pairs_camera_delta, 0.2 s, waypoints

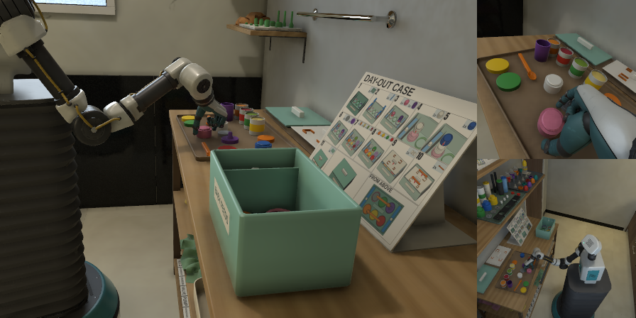R -107 -97 1360, -28 79 54, 72 -20 67, 42, tips 15 8 124, 15 86 125, 7 43 74, -10 40 66, -21 39 60. Base. Camera 1186, 4 -94 -34

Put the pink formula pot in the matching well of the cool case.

position x=+0 y=+0 z=+0 rotation rx=-0.1 ry=+0.1 rz=-0.2 grip=+1 thumb thumb_x=+0 thumb_y=+0 thumb_z=+0 index index_x=+0 index_y=+0 index_z=+0 middle middle_x=+0 middle_y=+0 middle_z=+0 ring ring_x=+0 ring_y=+0 ring_z=+0 little little_x=+0 little_y=+0 little_z=-1 | base forward=+0 left=+0 turn_left=+0.0
